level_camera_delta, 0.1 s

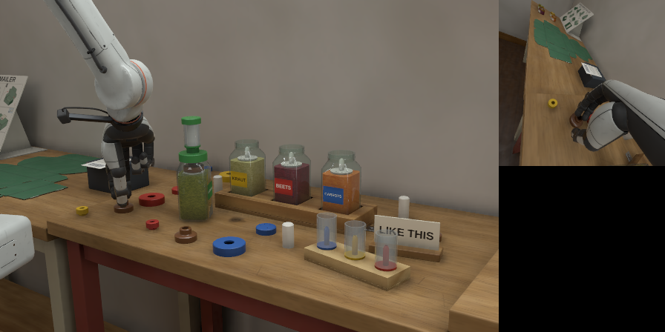R -286 347 1191, -1 100 6, -24 -6 97, 28, tips 22 41 176, 34 91 178, 9 91 178, -14 57 94, -30 55 85. Base. Camera 393, -1 24 97, 100 3 0

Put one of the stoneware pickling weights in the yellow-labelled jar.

R499496507500500500501t500500500r500500500l500500500
